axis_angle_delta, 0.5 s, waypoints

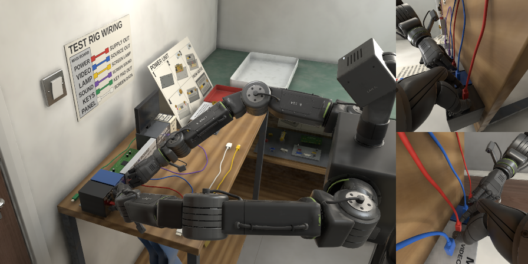R 720 28 38, 76 -1 -65, 2 100 1, 12, tips 13 22 104, 13 56 105, 5 37 61, -8 33 55, -18 33 49. L 720 143 38, 77 0 -64, -2 100 -3, 11, tips 12 -22 104, 13 -57 105, 6 -36 60, -8 -33 55, -18 -33 49. Base. Camera 166 880 851, 30 -79 -53, -93 -36 1

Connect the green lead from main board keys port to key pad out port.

right position: -0.6 -2.0 6.5; rotation: 0.29 0.22 -0.93 10.8; gripper: 1.1; thumb: 0.0 0.0 0.0; index: 0.0 0.0 0.0; middle: 0.0 0.0 0.2; ring: 0.0 0.0 0.0; little: 0.0 0.0 0.0
left position: -0.6 -0.6 6.4; rotation: 0.38 -0.17 0.91 16.7; gripper: 1.2; thumb: 0.0 0.1 0.0; index: 0.0 0.0 0.0; middle: 0.0 0.0 0.2; ring: 0.0 0.0 0.0; little: 0.1 0.0 0.1
base: 0.0 0.0 0.0
